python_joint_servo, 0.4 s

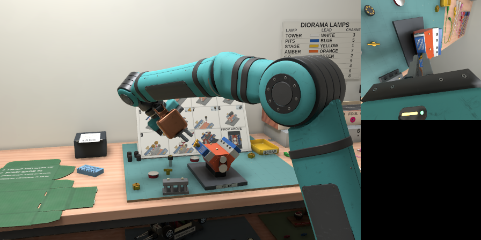R joints -49 17 84 -39 102 -158, 620 433 151, 24 -67 -70, 36 -61 70, 10. Camera -433 289 473, 96 15 -24, 15 -99 -1
arm.servo_j([-0.856, 0.303, 1.461, -0.686, 1.774, -2.760])
arm.gripper.move(0.010)

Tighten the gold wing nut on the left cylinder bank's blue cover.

arm.servo_j([-0.859, 0.285, 1.491, -0.693, 1.750, -2.221])
arm.gripper.move(0.016)
